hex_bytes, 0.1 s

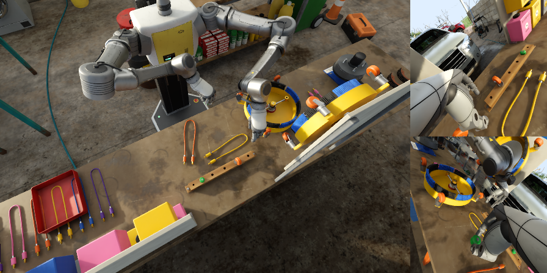R 9 833 611, -1 100 0, 86 0 -52, 10, tips 16 32 134, 16 69 136, 7 48 68, -11 46 60. L 225 868 446, -1 100 1, -12 -1 99, 35, tips 13 -15 134, 16 -86 135, 7 -47 80, -11 -43 71. Base. Camera 1024, 0 90 44, 100 0 0

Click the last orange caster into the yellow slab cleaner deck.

7FC7FE800800800800FFF8008008008008008008008008008008008008BA71F8207FD7FA71DAA0800800800800800800800800800800800800800800800
